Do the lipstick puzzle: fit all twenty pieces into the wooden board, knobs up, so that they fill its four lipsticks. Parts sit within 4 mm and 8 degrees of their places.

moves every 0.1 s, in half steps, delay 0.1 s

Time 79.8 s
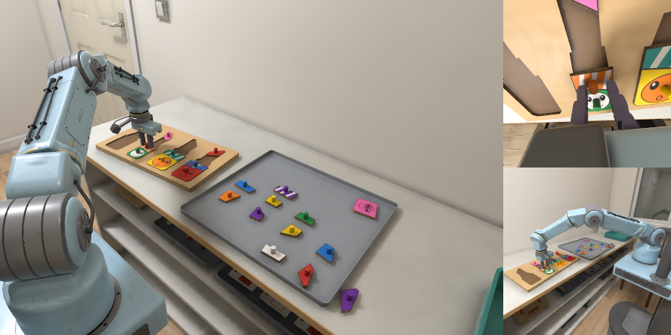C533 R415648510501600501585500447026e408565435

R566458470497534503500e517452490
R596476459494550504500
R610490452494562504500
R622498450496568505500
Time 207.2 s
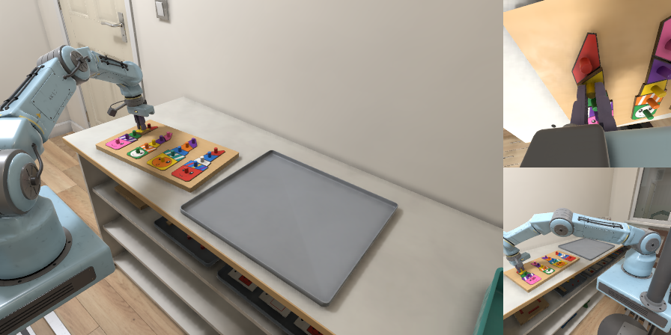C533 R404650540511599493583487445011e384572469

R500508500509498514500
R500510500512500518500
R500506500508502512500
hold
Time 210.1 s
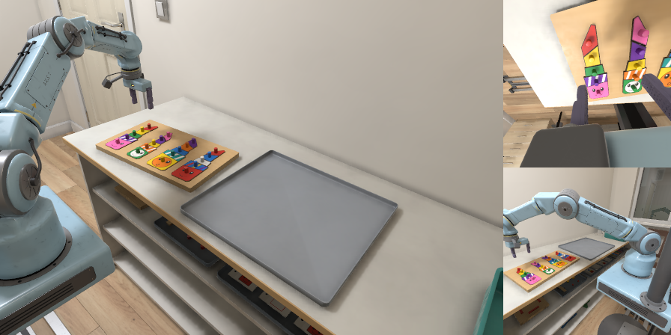C533 R403624541500600501583500445072e387553463

hold
hold
hold
hold
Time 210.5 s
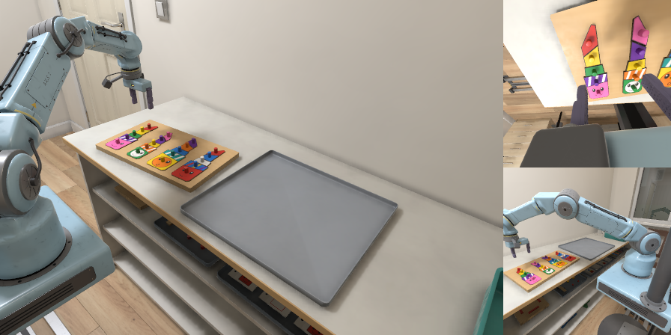C533 R403624541500600501583500445072e387553463

done
